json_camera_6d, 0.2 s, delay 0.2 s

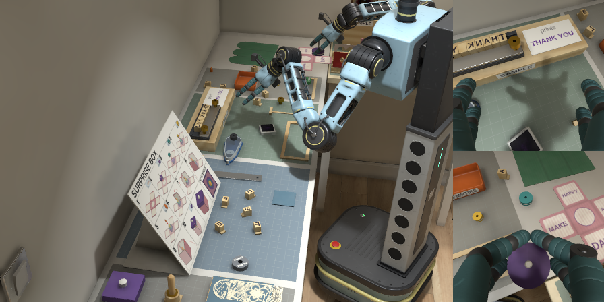R 375 -436 2489, -54 46 71, 52 -49 70, 0, tips 19 -6 131, 19 10 130, -19 32 131, -19 -32 131. L 89 -221 2171, -55 45 71, 50 -50 71, 112, tips 19 66 131, 19 -66 131, -19 -66 131, -19 66 131. Base. Camera 1208, 0 -82 -57
{"right": {"position": [0.375, -0.436, 2.489], "rotation": [-0.667, -0.745, -0.028, 0.515, -0.488, 0.705], "gripper": 0.000, "thumb": [0.019, -0.006, 0.131], "index": [0.019, 0.010, 0.130], "middle": [-0.019, 0.032, 0.131], "ring": [-0.019, -0.032, 0.131]}, "left": {"position": [0.089, -0.221, 2.171], "rotation": [-0.667, -0.744, -0.051, 0.502, -0.499, 0.706], "gripper": 0.112, "thumb": [0.019, 0.066, 0.131], "index": [0.019, -0.066, 0.131], "middle": [-0.019, -0.066, 0.131], "ring": [-0.019, 0.066, 0.131]}, "base": [0.000, 0.000, 0.000]}

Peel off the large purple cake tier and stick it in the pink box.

{"right": {"position": [0.367, -0.498, 2.588], "rotation": [-0.581, -0.812, 0.059, 0.660, -0.427, 0.618], "gripper": 0.045, "thumb": [0.019, -0.031, 0.132], "index": [0.019, 0.031, 0.131], "middle": [-0.019, 0.029, 0.131], "ring": [-0.019, -0.029, 0.131]}, "left": {"position": [0.089, -0.221, 2.172], "rotation": [-0.667, -0.744, -0.051, 0.502, -0.499, 0.706], "gripper": 0.112, "thumb": [0.019, 0.066, 0.131], "index": [0.019, -0.066, 0.131], "middle": [-0.019, -0.066, 0.131], "ring": [-0.019, 0.066, 0.131]}, "base": [0.000, 0.000, 0.000]}
